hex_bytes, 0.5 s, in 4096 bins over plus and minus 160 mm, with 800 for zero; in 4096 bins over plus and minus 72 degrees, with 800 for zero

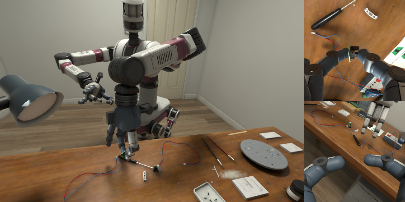R -192 280 569, 66 18 -73, -61 -45 -66, 26, tips 0 -23 129, 23 99 132, 0 21 131, -23 99 132. L -57 313 313, 1 98 -19, 59 -16 -79, 9, tips 0 14 145, 23 -79 145, 0 -14 147, -23 -79 145. Camera 403, 2 42 91, 100 -6 0

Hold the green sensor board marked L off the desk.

800801806800800800CC28008008008008008008008008008008008007ED6EB7A583E7FCC4BFFF800800800800800800800800800800800800
